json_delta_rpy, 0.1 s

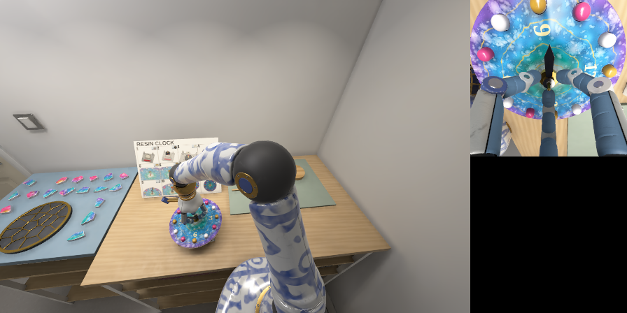R 385 275 96, 0 0 -100, 82 -57 0, 24, tips 0 -20 146, 17 10 147, -17 10 147. Base. Camera 25 143 704, 77 -8 -64, -10 -99 0

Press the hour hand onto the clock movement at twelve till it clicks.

{"arm": {"grip": 0.15, "thumb": {"thumb_x": 0.0, "thumb_y": 1.4, "thumb_z": 0.0}, "index": {"index_x": -1.7, "index_y": -1.4, "index_z": 0.0}, "middle": {"middle_x": 2.5, "middle_y": -1.6, "middle_z": 0.0}}}
